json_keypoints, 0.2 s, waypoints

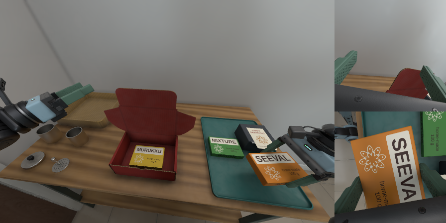R 337 -379 129, 1 31 -95, 100 -5 0, 94. L 542 230 331, 73 -68 12, -68 -68 25, 110. Base. Camera 206 -7 499, 76 -7 -65, -9 -100 0
{"right": {"points": [334.8, -416.1, 243.6, 279.7, -376.5, 129.4, 393.6, -382.0, 129.4]}, "left": {"points": [454.6, 310.9, 315.8, 497.2, 185.1, 347.3, 586.1, 274.1, 314.1]}, "base": [0.0, 0.0, 0.000]}

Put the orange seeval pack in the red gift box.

{"right": {"points": [339.6, -371.0, 267.1, 286.3, -331.0, 152.9, 397.4, -337.4, 153.0]}, "left": {"points": [454.8, 311.1, 315.6, 497.5, 185.3, 347.1, 586.2, 274.3, 313.9]}, "base": [0.1, 0.1, 0.000]}
